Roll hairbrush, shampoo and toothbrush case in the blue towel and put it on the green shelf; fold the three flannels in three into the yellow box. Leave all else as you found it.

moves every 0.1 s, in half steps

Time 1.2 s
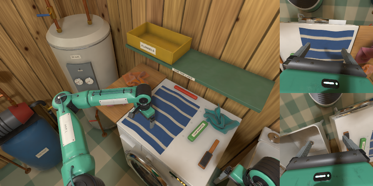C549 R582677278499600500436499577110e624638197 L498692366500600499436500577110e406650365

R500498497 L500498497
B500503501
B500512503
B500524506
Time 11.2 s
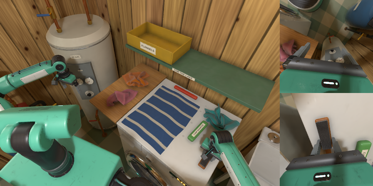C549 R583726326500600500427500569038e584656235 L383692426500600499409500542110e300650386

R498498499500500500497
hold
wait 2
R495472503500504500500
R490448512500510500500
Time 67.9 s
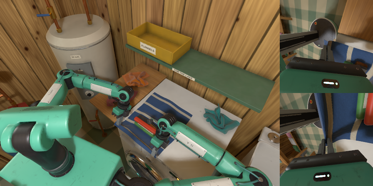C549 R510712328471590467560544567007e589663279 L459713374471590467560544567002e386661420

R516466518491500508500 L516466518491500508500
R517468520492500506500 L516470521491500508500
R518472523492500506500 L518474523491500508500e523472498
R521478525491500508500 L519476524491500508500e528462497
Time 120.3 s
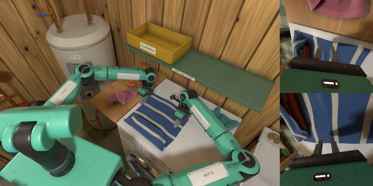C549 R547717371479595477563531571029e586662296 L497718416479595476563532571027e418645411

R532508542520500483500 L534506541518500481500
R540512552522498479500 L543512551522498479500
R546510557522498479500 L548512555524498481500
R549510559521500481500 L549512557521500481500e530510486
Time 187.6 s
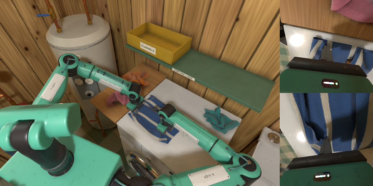C549 R528725363500600500567500575000e586664292 L484726401500600500566500575000e401632416

R476498470 L473498473e489492501
R477498468 L473498473e489490501
R479498469498498499500 L473498473e489492501
R479498469 L473498473
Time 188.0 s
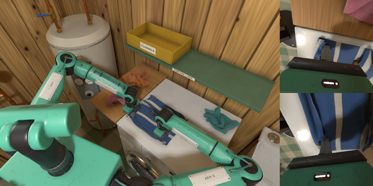C549 R523725356500600500566500575000e587665290 L479726395500600500566500575000e398630416

R480498468499500502500 L472498474
R483498465 L474498475
R485498464499500502500e502492488 L474498475
R485498464496500502500e504496485 L474498475
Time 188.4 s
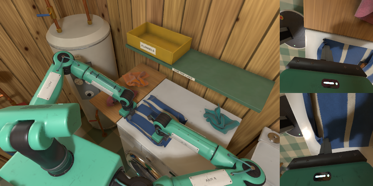C549 R520725349499600499566501575000e588664287 L474726390500600500566500575000e395629416

R484496466e503500487 L474498475
R484498466499500502500 L474498475
R483498465497500503500 L472500474499500502500
R480498465493500505500 L471498473496500502500
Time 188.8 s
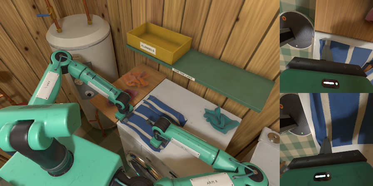C549 R517725341497600497566504575000e588664284 L468726384499600499566501575000e393627417

R478498466491500508500 L471498473493500505500e492498501
R477498465490500509500 L471498473491500508500
R477498465488500511500 L469498472490500509500
R477496468487500510500 L469498472490500509500
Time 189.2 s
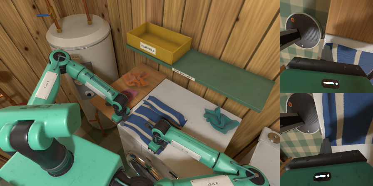C549 R513725335491599490565514574000e588665281 L463726379495600494566508575000e390627417

R481496476491500508500 L477500478494500508500
R484498484493500505500 L483500486496500505500
R492498491
R497498497499500502500 L497498497
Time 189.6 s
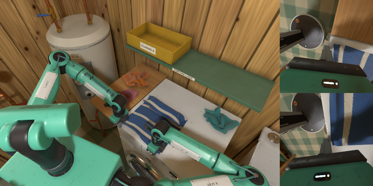C549 R510725331487598484565520573000e588666281 L459726376491599490565514574000e390628417

hold
hold
R498494499501500498500 L498492499
R498488499503500497510 L500484500503500497510
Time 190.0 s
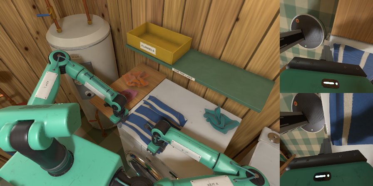C549 R510724331487598485565520573000e588666281 L460725376491599490565513574000e390628417

R502484501507500495500 L505480504505500494500
R506484505508500494512 L511482506506500492518
R511490512509500492500 L517488511506500492500e504484495
R514496517509500492510 L519496518508500494510e508490496
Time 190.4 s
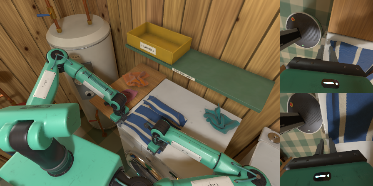C549 R512722332491599490566513574018e589664280 L462722377496600494566507575018e389625416

R514498514510500491500 L519500521508500494500e510500498
R513502513510500491500 L519504518508500494500
R506510508506500492500 L511512512505500494500
R500518503 L505520504
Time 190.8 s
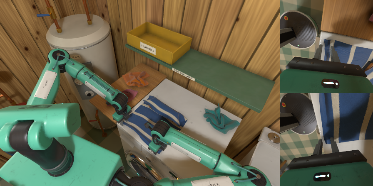C549 R515723335497600497566504575028e589664280 L466724381500600499566500575028e391625416

R499516502501500498500 L499518502
R499508502 L499512502
R498502499
R497500497
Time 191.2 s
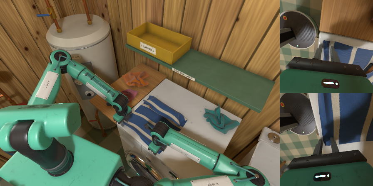C549 R515725336498600497566504575028e588665280 L467726382500600499566500575028e392627417

hold
hold
hold
R498500499 L498502499
R498502499 L497504497
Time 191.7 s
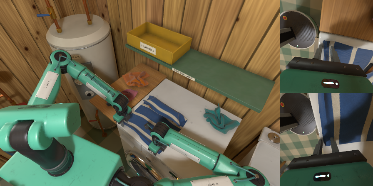C549 R515726336498600497566504575028e588665280 L467727382500600499566500575028e392627417

R497502500 L497504497
R497504500 L498504499
R498504499
R498502499500500500496 L497506500500500500495
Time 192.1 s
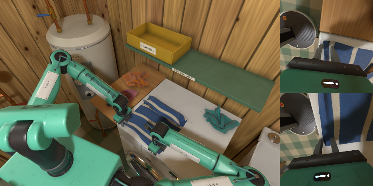C549 R515726336498600498566503575025e588666280 L467727382501600500566500575026e392627417

L499504502
R500504500500500500495 L499504502499500502496
R500504503 L500504503
R500502503499500502496 L500504503500500500495
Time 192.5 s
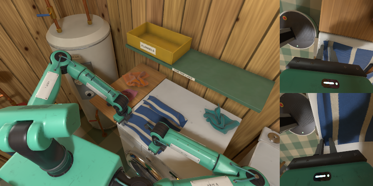C549 R515726336498600498566503575015e588666280 L467727382500600500566500575014e392628417

R503502503 L502504504
R503504503500500500495 L500504503500500500496
L500504503
R500502503500500500497 L500502503500500500497
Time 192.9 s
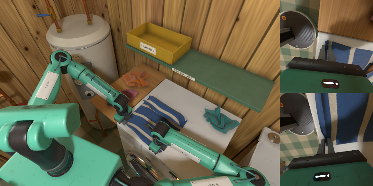C549 R516726337498600498566503575003e589665280 L467727383501600500566500575005e392628417

L502504504
R502502501
R503502503 L500504503
R502504504 L500502503
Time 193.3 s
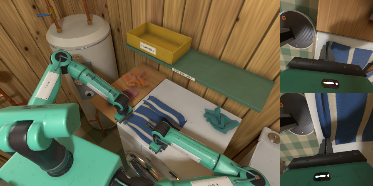C549 R517726337498600498566503575003e589665280 L468727383501600500566500575005e392628417

L500504503
hold
hold
R498502499
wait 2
R503490505 L501490506
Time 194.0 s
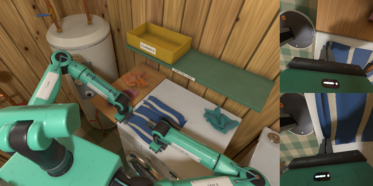C549 R517726338498600498566503575003e589665280 L468727384500600500566500575004e393628417

R508474509501500496500 L504476511
R511458512505500494500 L507460514503500500495
R510448513506500492500 L510450513504500498500
R511444515506500492500 L510446513507500495500
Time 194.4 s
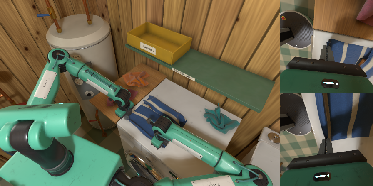C549 R519718340501600501566498575003e589662281 L470720387501600501566499575003e391624416

R511444515509500492500 L510446513509500492500e491464490
R511446515509500492500 L510446513510500491500
R511446515509500492500 L513448513510500491500
R516446518510500491500 L514450517509500492500
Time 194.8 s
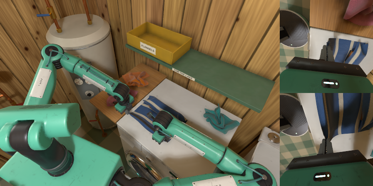C549 R523705344508599509566488575003e589657281 L474707390508599509566488574003e388617414

R518448523509500489500 L516450521509500492500
R521452525508500491500 L519452524510500491500
R522454526509500492500e499476504 L521454525510500491500e496478492
R525456529509500492500e500476503 L524458528509500492500e499480492
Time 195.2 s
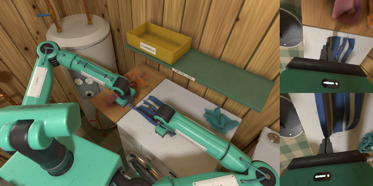C549 R528694350514598516565479573003e589652282 L479697396514598516565479573003e387612412

R526458532509500492500 L525460529509500492500e501486493
R529462534510500491500 L528464531510500491500e502490494
R532466537510500491500 L529468534510500491500e505492497
R533472538510500491500 L530472536512500489500e507496498
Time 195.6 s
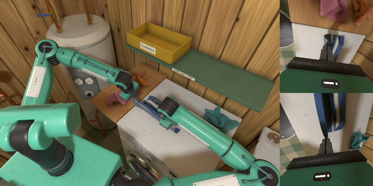C549 R535687358520595523563470571003e589649282 L485689403520595523563469571003e387609410

R534476541512500489500 L533476538512500489500e510498498
R535480542513500487500 L535480539512500489500e513500497
R535482542513500487500 L535482539512500489500e513502500
R535484542512500489500 L535486539513500487500e513504500
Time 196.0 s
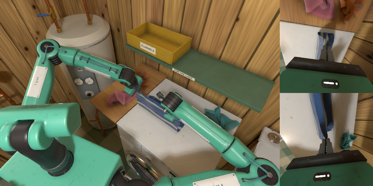C549 R543683368528591531560458568003e589648283 L493685412527591531560458568002e390608410

R537488543512500489500 L534488541513500487500e516508500
R538492542512500489500 L534492541512500489500e517510501
R538496542510500491500 L535496539510500491500e522512502
R535504542510500491500 L535504539510500491500e523516504
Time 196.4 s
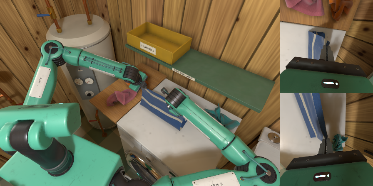C549 R552682378534586538557449564003e589648284 L502685422534586539557449564002e393609410

R535510542509500492500 L533510538510500491500
R534514541509500492500 L532512537509500492500
R533516538509500492500 L530516536509500492500
R532520537510500491500 L529520537510500491500
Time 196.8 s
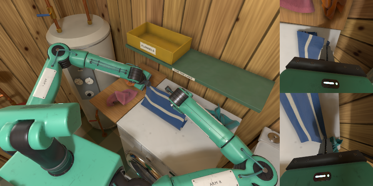C549 R560686387539581543554441561003e589651286 L509688430538581545554441560002e398614411

R530524536509500492500 L529522534508500491500
R529528534 L528526531e529528503
R527530533 L527530530e531526500
R525534529499500502500 L523534529499500502500
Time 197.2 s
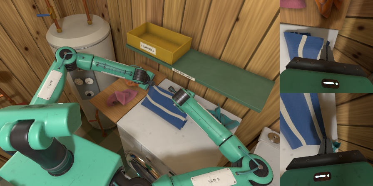C549 R566691394541579546552438559003e588654288 L515694437540579546552438559002e404619411

R522538526497500503500 L521536525
R519540524 L518538523499500502500
R515546520496500502500 L514542517497500503500
R511548512493500505500 L508546512493500505500
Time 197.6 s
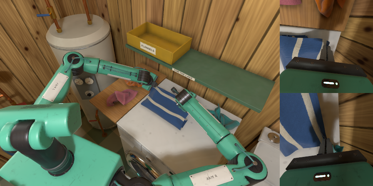C549 R572703400539581543554442561003e587658291 L520705442538581544554442561002e410627412

R503550505491500508500 L503550505491500508500
R499552502487500513500e496510517 L499552502487500513500e528538497
R497554497484500516500 L497552500483500514500
R494554492482500516500 L492550494482500516500
